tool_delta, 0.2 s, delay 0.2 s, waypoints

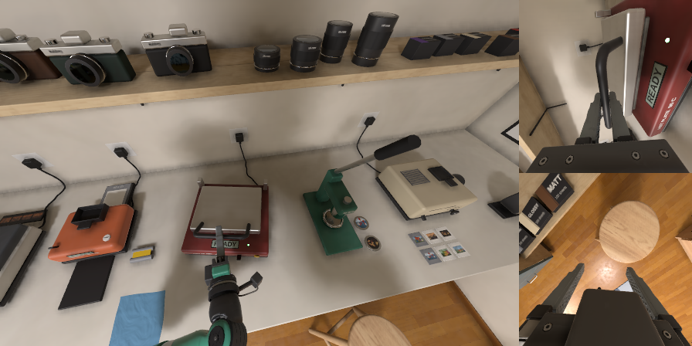R 425 801 -151, 0 100 0, 81 0 -59, 80. L -122 525 180, -24 25 94, -1 97 -25, 14. Base. Head 36 52. Camera 1541, 0 79 61, 100 0 0

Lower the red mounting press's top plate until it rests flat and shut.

R501501499500500500500 L503509499499501500486 B500500500 E499500
